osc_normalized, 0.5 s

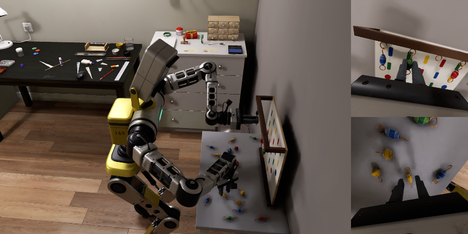R 428 -173 34, 0 0 -100, -83 -56 0, 30. L 561 48 303, 100 -1 0, -1 -100 1, 14. Base. Camera 333 -1134 1205, -10 79 -61, 99 11 -3

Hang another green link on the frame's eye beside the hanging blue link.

[0.000, 0.001, -0.109, 0.000, 0.000, 0.000, 0.45, 0.046, 0.002, -0.043, 0.000, 0.000, 0.000, 0.82, 0.000, 0.000, 0.000]
